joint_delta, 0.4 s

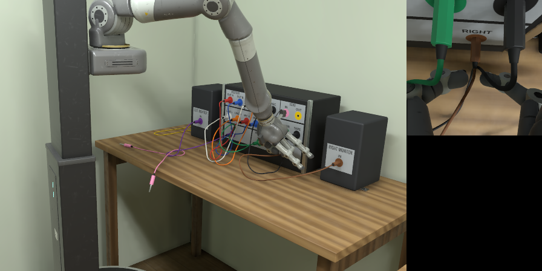R joints 55 75 29 96 -10 -6 39, 653 -227 73, 53 12 -84, 22 -98 0, 16, tips 0 -21 157, 30 121 160, 0 18 159, -30 119 162. Torso joints 988. Camera -422 -1528 599, 47 84 -27, 88 -48 3

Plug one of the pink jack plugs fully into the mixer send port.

R585478527580465477476506t500497500i500503498m500503501r500506495
